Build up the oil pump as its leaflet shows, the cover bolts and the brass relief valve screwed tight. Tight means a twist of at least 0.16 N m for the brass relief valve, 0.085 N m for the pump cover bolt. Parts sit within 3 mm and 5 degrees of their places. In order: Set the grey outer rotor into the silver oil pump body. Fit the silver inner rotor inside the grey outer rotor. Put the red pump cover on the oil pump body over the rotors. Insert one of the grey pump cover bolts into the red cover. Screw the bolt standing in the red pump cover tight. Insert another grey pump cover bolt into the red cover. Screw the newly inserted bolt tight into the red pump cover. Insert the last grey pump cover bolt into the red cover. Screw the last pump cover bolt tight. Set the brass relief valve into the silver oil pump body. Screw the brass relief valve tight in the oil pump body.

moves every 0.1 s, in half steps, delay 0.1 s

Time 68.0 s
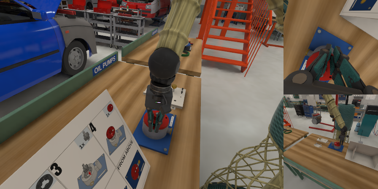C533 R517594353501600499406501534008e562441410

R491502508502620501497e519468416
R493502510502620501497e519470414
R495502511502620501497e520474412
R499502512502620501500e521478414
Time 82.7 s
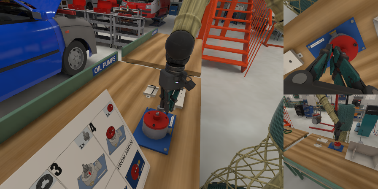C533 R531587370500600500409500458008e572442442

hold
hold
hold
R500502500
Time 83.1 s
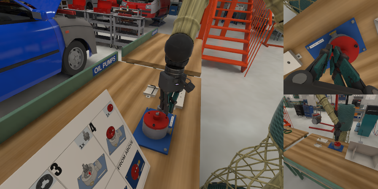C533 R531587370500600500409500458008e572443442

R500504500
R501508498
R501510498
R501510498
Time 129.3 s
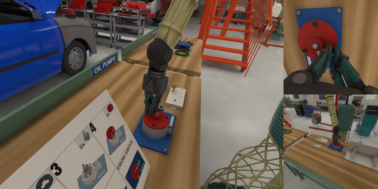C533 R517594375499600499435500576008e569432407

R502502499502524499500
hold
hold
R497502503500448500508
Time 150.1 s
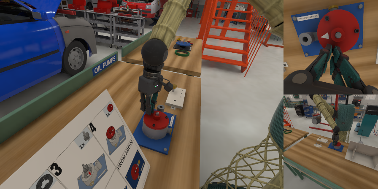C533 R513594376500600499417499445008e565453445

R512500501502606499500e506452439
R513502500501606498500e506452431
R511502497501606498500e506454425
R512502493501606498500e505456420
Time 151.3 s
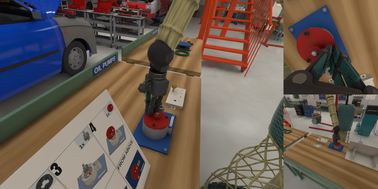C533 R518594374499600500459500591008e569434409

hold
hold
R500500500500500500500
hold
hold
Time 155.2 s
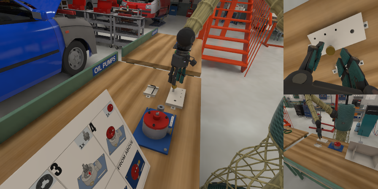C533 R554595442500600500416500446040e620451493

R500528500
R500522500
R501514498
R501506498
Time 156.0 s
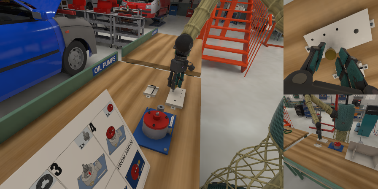C533 R554601442500600500416500446039e616452492

R501500498
Re503508505
hold
hold
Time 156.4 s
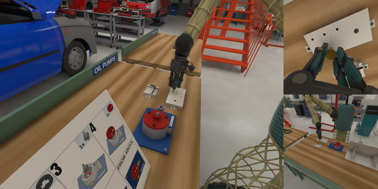C533 R554600442500600500416500446025e616453492

hold
R501480498
R498458493498496499500
R487440467500474500500
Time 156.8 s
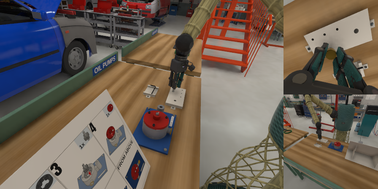C533 R554598442500600500416500445025e620451492

R473434438500448500500e492482483
R460448415501428498500e463492478
R455466405501418498500e439502474
R454476401498414499500
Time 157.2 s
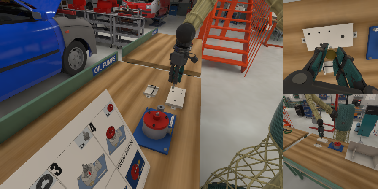C533 R548586428500600501446501416025e612448487

R456478401498414501500
R455478399498414501500
R455476399498414501500e432514463
R454478401498414499500e432518463
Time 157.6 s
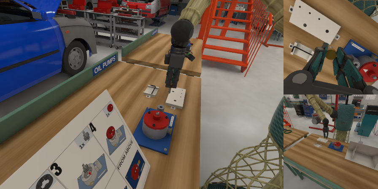C533 R538581407500600501508501400025e597449478

R455482405498416499500e432518461
R462492416498426501500
R470504433498442501500
R482514461498468501500
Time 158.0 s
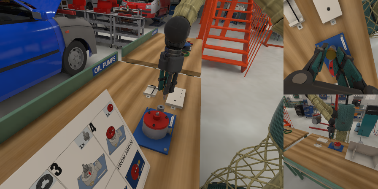C533 R530578388500600501561500421025e583453469

R493520488
R500516500
R502506501500500500500
hold
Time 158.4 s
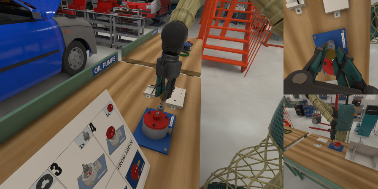C533 R528582385500600500568500427025e580454468

hold
hold
R500504500
R501508498
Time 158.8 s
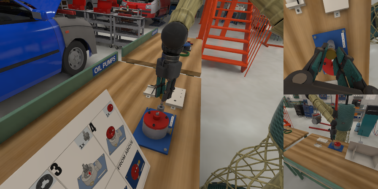C533 R528582385500600500568500427025e580454467

R499510498
R499510498
R501508498
R500508500
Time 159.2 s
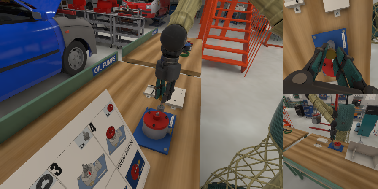C533 R528584384500600500568500427025e579455467

R500510500
R500510500
R501510498
R501510498e495510503
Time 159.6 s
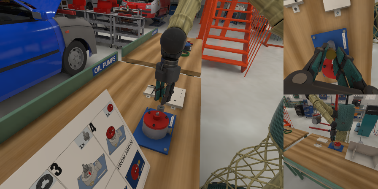C533 R528586384500600500568500427025e577456466

R500510500
R500510500
R500510500
R501510498
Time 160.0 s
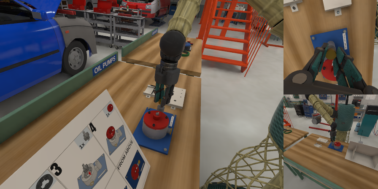C533 R528589384500600500568500427025e576458466

R501508498
R500508500
R500510500
R500510500
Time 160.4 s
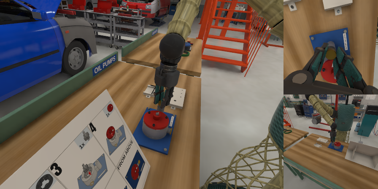C533 R528591384500600500568500427025e575459466

R502508501
R502506501
hold
hold
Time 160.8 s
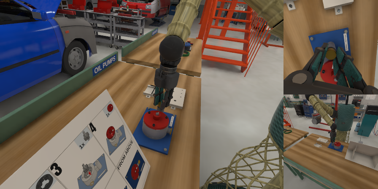C533 R528592384500600500568500427025e575459465

R500500500
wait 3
R500500500500544500500
R500502500500588500500e498472470
R501502498500606500500
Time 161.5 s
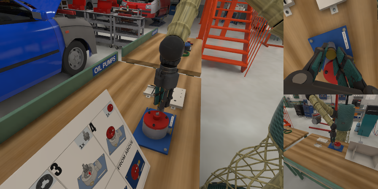C533 R528592384500600500542500409025e575456462

R501504498500608500500e498464458
R501504498501610498500
R501504498501610498500e496460449
R501504498500612500500
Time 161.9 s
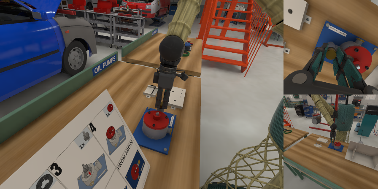C533 R528592385500600500462500407025e575447453

R501504498502614501500e498454430
R501504498502616499500
R501504498501616498500
R501504498500616500500
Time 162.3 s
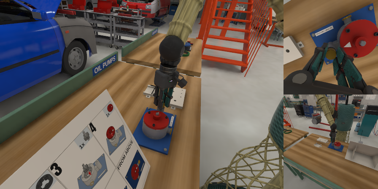C533 R528592385500600499405500468025e575438438

R501504498502616501500
R501504498502616499500
R499504498502616499500
R499504498501616498500
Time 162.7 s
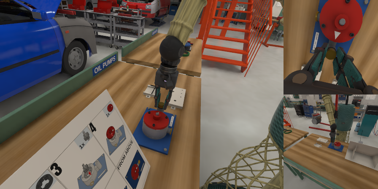C533 R528592385500600500415500552025e575429418

R499504498500616500500
R499504498502616501500e500486416
R499504498502616499500
R498504499501616498500
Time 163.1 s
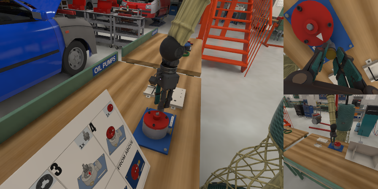C533 R528592385500600500485500599025e576426402

R498504499500616500500
R498504499502616501500
R498504499502616501500
R498504499502586501500
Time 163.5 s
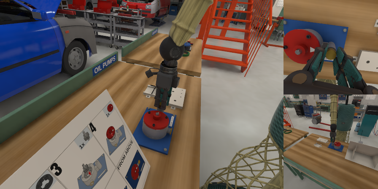C533 R528592385500600499565501576025e577425387

R500504500502540501500
R500504500500510500500
hold
R500504500500500500510
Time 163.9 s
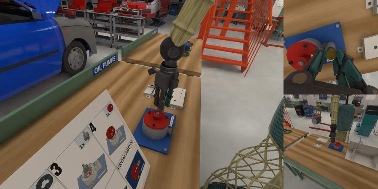C533 R528592385500600500578500563025e577425383

R500504500500498500509
R501502498500496500500
R501500498500466500500
R501498498500422500500
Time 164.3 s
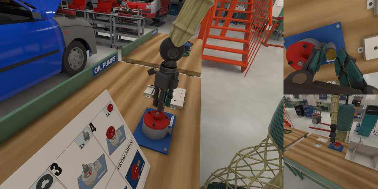C533 R528593384500600500571500571034e577425385

R500500500500394500500
R499500502500386500500
R500500500500386500500
R501498498500388500500
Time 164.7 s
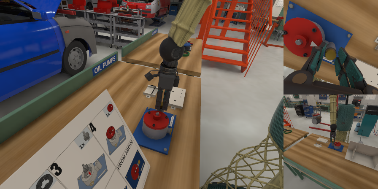C533 R528593385500600500495500600034e576426399

R500500500500388500500
R500500500500388500500
R500500500499386502500e496520584
R500500500499386502500
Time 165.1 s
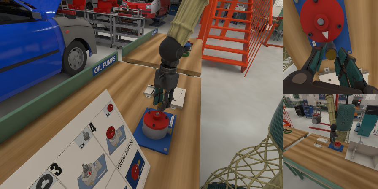C533 R528593385500600500421500561034e575429415

R500500500500388500500
R501500498500388500500
R498500499500386500500
R500500500500386500500
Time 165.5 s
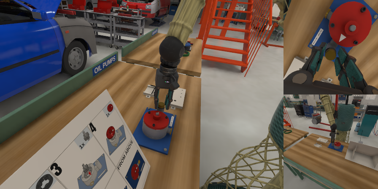C533 R528593384500600500402500480034e574436434

R500500500500388500500
R501500498500388500500e499550579
R501500498500388500500
R500500500498390499500
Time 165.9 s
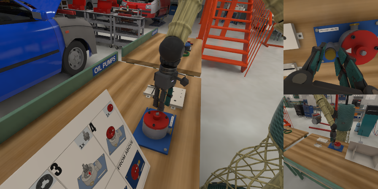C533 R528593384500600501451501413034e574447451

R500500500498390499500
R500500500500392500500
R501502498500392500500e500540544
R501500498499394502500
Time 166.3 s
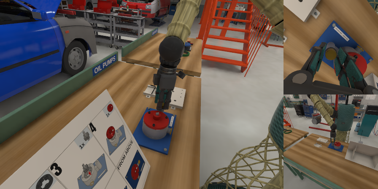C533 R528593384500600500530500405034e574455461

R502500501500410500485
R500500500500446500500
R499500498498480499500e500512513
hold
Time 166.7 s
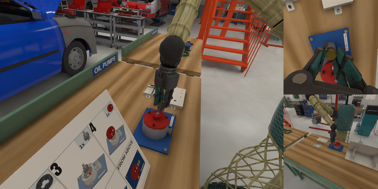C533 R528593384500600500569500427025e574459466

hold
hold
R500500500500502500490
hold
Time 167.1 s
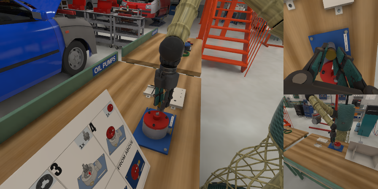C533 R528593384500600500568500427024e574460466

hold
R500500500500544500500e500488487
R500500500500588500500
R501500498500604500500e500468466
